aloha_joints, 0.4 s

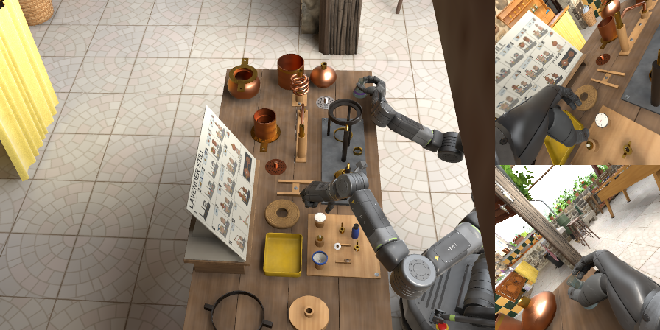R joints 41 13 -12 97 124 84 -39, 637 -403 65, 89 -41 -21, -42 -91 0, 24, tips 15 27 125, 24 66 125, 7 65 125, -10 40 65, -21 39 59. L joints 118 66 -90 108 78 -68 36, 568 292 139, 3 -1 -100, -99 17 -3, 49, tips 15 -15 124, 24 -79 125, 7 -79 125, -10 -40 66, -22 -40 59. Torso joints 133. Base. Camera 218 1381 1636, 32 -58 -75, -90 -42 -5
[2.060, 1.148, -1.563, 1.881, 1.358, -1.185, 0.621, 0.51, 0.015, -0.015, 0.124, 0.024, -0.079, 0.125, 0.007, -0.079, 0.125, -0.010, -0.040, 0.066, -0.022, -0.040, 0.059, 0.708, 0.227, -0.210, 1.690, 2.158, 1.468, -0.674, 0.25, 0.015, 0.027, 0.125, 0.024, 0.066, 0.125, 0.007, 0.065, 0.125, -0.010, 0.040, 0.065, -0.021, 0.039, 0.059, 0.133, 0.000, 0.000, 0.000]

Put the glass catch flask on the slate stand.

[2.060, 1.148, -1.563, 1.881, 1.358, -1.185, 0.621, 0.51, 0.015, -0.015, 0.124, 0.024, -0.079, 0.125, 0.007, -0.079, 0.125, -0.010, -0.041, 0.066, -0.021, -0.040, 0.059, 0.707, 0.227, -0.209, 1.690, 2.158, 1.468, -0.674, 0.07, 0.016, 0.045, 0.120, 0.023, 0.058, 0.123, 0.006, 0.056, 0.122, -0.010, 0.040, 0.060, -0.021, 0.039, 0.055, 0.133, 0.000, 0.000, 0.000]
